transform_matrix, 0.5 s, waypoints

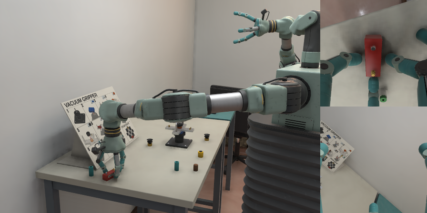R 424 -217 561, 82 57 -7, 58 -81 12, 142, tips 0 -82 147, 71 41 147, -71 41 147. L 560 515 17, 0 0 -100, 83 55 0, 42, tips 0 29 146, 25 -14 146, -25 -15 147. Base. Camera -241 1242 538, 60 -76 -24, -78 -62 1
right matrix: -0.013 0.578 0.816 0.424 0.142 -0.807 0.573 -0.217 0.990 0.123 -0.072 0.561; gripper: 0.142; thumb: 0.000 -0.082 0.147; index: 0.071 0.041 0.147; middle: -0.071 0.041 0.147
left matrix: -0.554 0.832 -0.002 0.560 0.832 0.554 -0.001 0.515 0.000 -0.002 -1.000 0.017; gripper: 0.042; thumb: 0.000 0.029 0.146; index: 0.025 -0.014 0.146; middle: -0.025 -0.015 0.147
base: 0.000 0.000 0.000

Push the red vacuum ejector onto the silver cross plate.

right matrix: -0.014 0.577 0.816 0.424 0.141 -0.807 0.573 -0.217 0.990 0.123 -0.070 0.561
left matrix: -0.554 0.832 0.000 0.559 0.832 0.554 -0.001 0.513 -0.001 0.000 -1.000 0.018; gripper: 0.032; thumb: 0.000 0.024 0.146; index: 0.021 -0.012 0.146; middle: -0.021 -0.012 0.147
